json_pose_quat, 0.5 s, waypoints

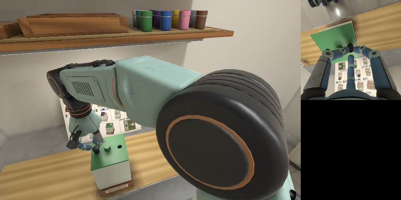R 419 293 257, 1 0 -100, 68 73 0, 15, tips 0 -13 147, 14 8 146, -14 9 146. Base. Head -16 34. Camera 60 186 662, 80 -23 -56, -28 -96 0
{"arm": {"position": [0.419, 0.293, 0.257], "rotation": [0.004, 0.368, 0.930, -0.001], "gripper": 0.015, "thumb": [0.000, -0.013, 0.147], "index": [0.014, 0.008, 0.146], "middle": [-0.014, 0.009, 0.146]}, "base": [0.000, 0.000, 0.000], "head": [-0.279, 0.595]}

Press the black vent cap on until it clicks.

{"arm": {"position": [0.419, 0.293, 0.245], "gripper": 0.000, "thumb": [0.000, -0.004, 0.147], "index": [0.007, 0.003, 0.147], "middle": [-0.007, 0.004, 0.147]}}
